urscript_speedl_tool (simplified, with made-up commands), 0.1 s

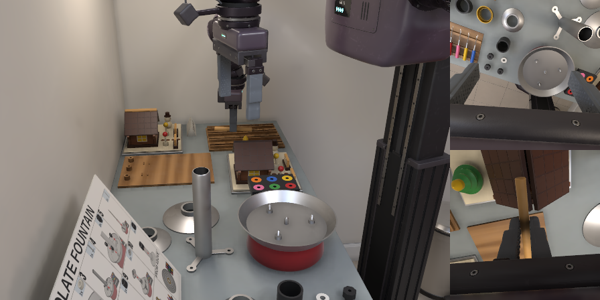R 22 493 1185, -1 100 0, -3 0 -100, 11. L 20 239 688, 0 100 0, -36 0 93, 110. Base. Camera 665, 0 43 90, 100 0 0

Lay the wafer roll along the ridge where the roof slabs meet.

right: speedl(in_tool([0.152, 0.030, 0.015, -0.01, -0.03, -0.13]), a=5)
right: rq_move(230)
left: speedl(in_tool([0.000, 0.000, 0.000, 0.00, 0.00, 0.00]), a=5)
left: rq_move(0)
set_base([0.000, 0.000, 0.00])
